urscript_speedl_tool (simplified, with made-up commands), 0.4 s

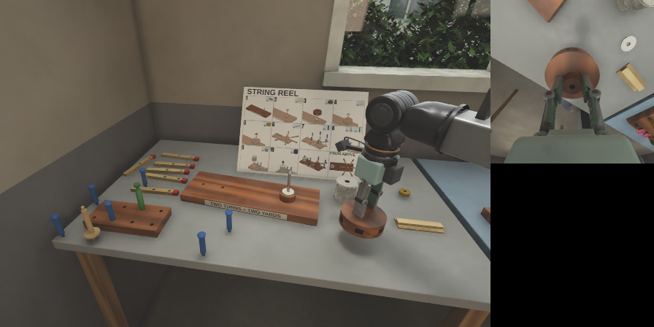R 276 388 486, 0 100 0, 83 0 55, 31. Base. Camera 494, 0 49 87, 100 0 0

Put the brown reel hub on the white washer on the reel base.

speedl(in_tool([0.243, -0.064, -0.138, 0.02, -0.01, 0.19]), a=5)
rq_move(198)
set_base([0.000, 0.000, 0.000])
